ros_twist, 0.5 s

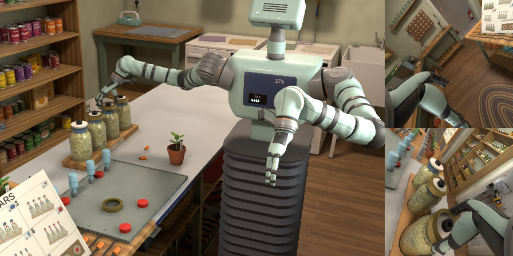R -75 -758 185, -2 -2 -100, 74 -67 0, 67, tips 12 0 105, 18 81 106, 3 80 105. L 553 109 323, 0 0 -100, -100 0 0, 81, tips 13 10 103, 18 -89 104, 3 -90 105. Base. Camera 1640 263 901, -87 -31 -39, -34 94 2

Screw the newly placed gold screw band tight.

right_twist: {linear: {x: 0.004, y: -0.001, z: -0.002}, angular: {x: 0.00, y: 0.00, z: -1.97}}
right_gripper: {position: 0.053}
right_thumb: {thumb_x: 0.000, thumb_y: 0.000, thumb_z: 0.000}
right_index: {index_x: 0.000, index_y: 0.000, index_z: 0.000}
right_middle: {middle_x: 0.000, middle_y: 0.000, middle_z: 0.000}
left_twist: {linear: {x: 0.000, y: 0.000, z: 0.000}, angular: {x: 0.00, y: 0.00, z: 0.00}}
left_gripper: {position: 0.081}
left_thumb: {thumb_x: 0.000, thumb_y: 0.000, thumb_z: 0.000}
left_index: {index_x: 0.000, index_y: 0.000, index_z: 0.000}
left_middle: {middle_x: 0.000, middle_y: 0.000, middle_z: 0.000}
cmd_vel: {linear: {x: 0.000, y: 0.000}, angular: {z: 0.000}}
